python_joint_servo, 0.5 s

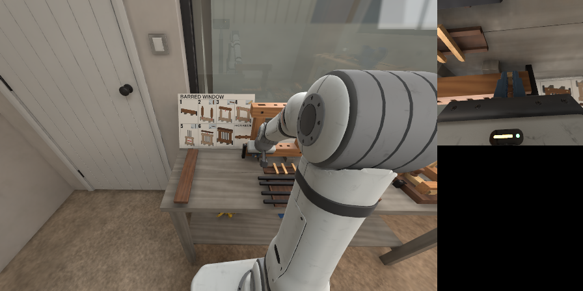R joints 12 6 126 8 20 -13, 540 -90 823, 48 -5 -87, 11 99 0, 9. Torso joints 269. Base. Camera 9 142 1312, 78 -8 -62, -10 -100 0
arm.servo_j([0.209, 0.097, 2.192, 0.143, 0.349, -0.224])
arm.gripper.move(0.009)
torso.move(0.269)
base.move(0.000, 0.000, 0.000)

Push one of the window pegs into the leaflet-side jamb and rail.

arm.servo_j([0.206, 0.115, 2.171, 0.132, 0.350, -0.209])
arm.gripper.move(0.000)
